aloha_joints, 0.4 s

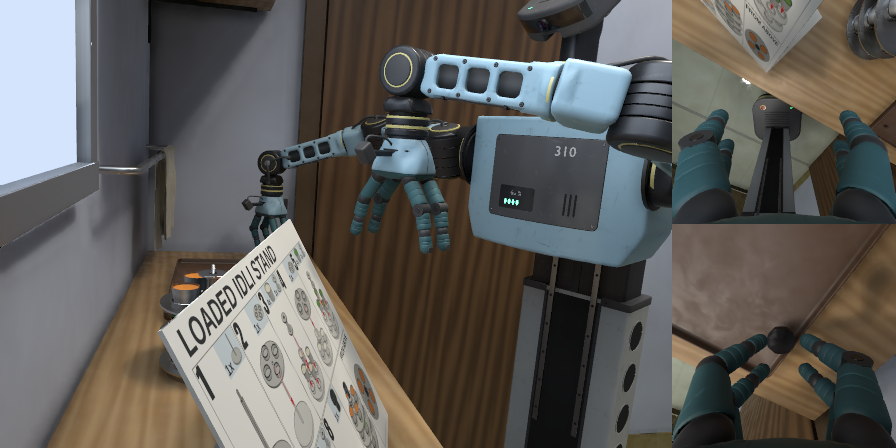R joints 73 114 -100 62 -71 71 -150, 127 -754 65, 0 0 -100, 7 -100 0, 33, tips 19 -25 131, 19 24 131, -19 25 131, -19 -24 131. L joints 104 6 -86 87 -76 97 -8, 408 -58 246, 0 0 -100, 0 -100 0, 112, tips 19 66 131, 19 -66 131, -19 -66 131, -19 66 131. Torso joints 667. Base. Camera 1002 455 386, -67 -72 -17, -74 67 7
[1.818, 0.112, -1.493, 1.516, -1.329, 1.686, -0.143, 1.00, 0.019, 0.066, 0.131, 0.019, -0.066, 0.131, -0.019, -0.066, 0.131, -0.019, 0.066, 0.131, 1.274, 1.998, -1.745, 1.088, -1.239, 1.243, -2.616, 0.29, 0.019, -0.025, 0.131, 0.019, 0.024, 0.131, -0.019, 0.025, 0.131, -0.019, -0.024, 0.131, 0.667, 0.000, 0.000, 0.000]

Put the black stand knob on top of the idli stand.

[1.818, 0.111, -1.493, 1.516, -1.329, 1.686, -0.143, 1.00, 0.019, 0.066, 0.131, 0.019, -0.066, 0.131, -0.019, -0.066, 0.131, -0.019, 0.066, 0.131, 1.289, 1.972, -1.832, 1.094, -1.204, 1.166, -2.597, 0.29, 0.019, -0.025, 0.131, 0.019, 0.025, 0.131, -0.019, 0.024, 0.131, -0.019, -0.025, 0.131, 0.667, 0.000, 0.000, 0.000]
